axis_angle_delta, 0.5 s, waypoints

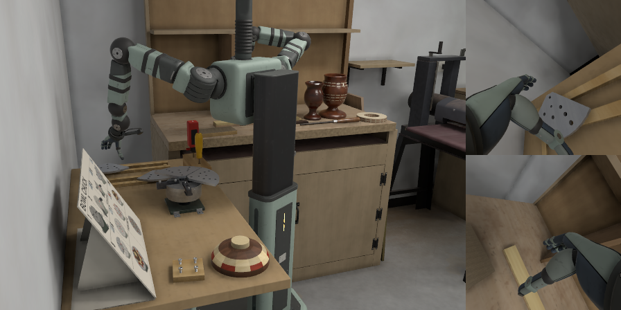R 416 -344 326, 0 -1 -100, 99 -17 1, 81, tips 13 -10 103, 18 89 104, 3 90 105, -11 90 102. L 507 292 75, 8 -1 -100, -98 17 -8, 81, tips 13 31 89, 18 -111 89, 4 -111 90, -11 -111 87. Base. Camera -1006 1254 654, 63 -71 -32, -75 -66 1

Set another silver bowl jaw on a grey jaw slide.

right position: 0.0 0.1 0.0; rotation: -0.98 0.21 -0.04 0.1
left position: 1.6 2.4 -3.7; rotation: 0.00 -0.01 -1.00 20.9; thumb: 0.0 0.0 0.0; index: 0.0 -0.1 -0.1; middle: 0.0 -0.1 -0.1; ring: 0.1 0.1 0.1
base: 0.0 0.0 0.0
